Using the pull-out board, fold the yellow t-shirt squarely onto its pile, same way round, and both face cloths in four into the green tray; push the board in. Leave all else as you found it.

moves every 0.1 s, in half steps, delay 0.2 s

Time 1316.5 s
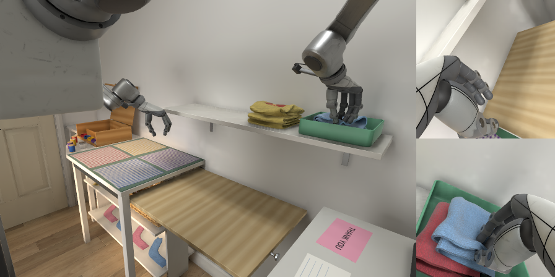C516 R602534427515598510589482543010t516537634i525564635m506562635r489563631e562444335 L449571508512598513401513490031t515473635i525426635m507426635r489425632e343480503

Rt501517494
Rt501514495m500496499
Rt501514495
Rt501514494m499495498r500499500
Rt501515494i499489496m499495498
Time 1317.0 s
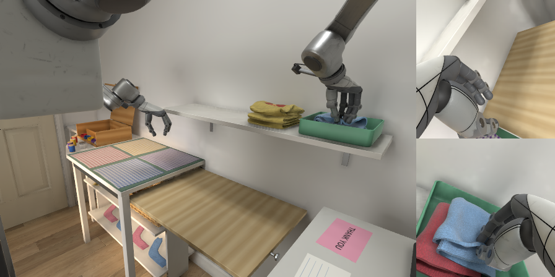C516 R602535427515598510589482543000t518545632i524562635m507560634r489558631e562444336 L449571508512598513401513490031t515473635i525426635m507426635r489425632e343480503

Rt501515494
Rt501515494
R499496496t501515494
R502488494499500504500t501515494r500499500
R502482494498498506500t501515494
R503480497497498505500t501515494
R503486495497496505500t501515494
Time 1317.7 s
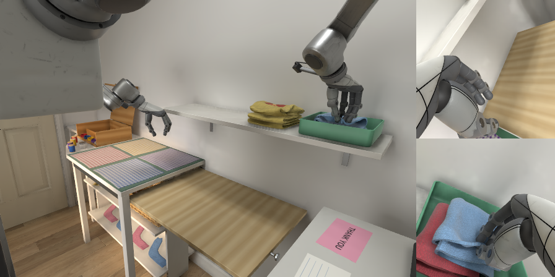C516 R602533426514599509589483543000t518545633i525562635m506559634r489557631e562444335 L449571508512598513401513490031t515473635i525426635m507426635r489425632e343480503

R506490493499494504500t501515494
R509494490499494502500t501515494
R509496490499494502500t501515494e498494499
R509498488499494504500t501515494e499498502
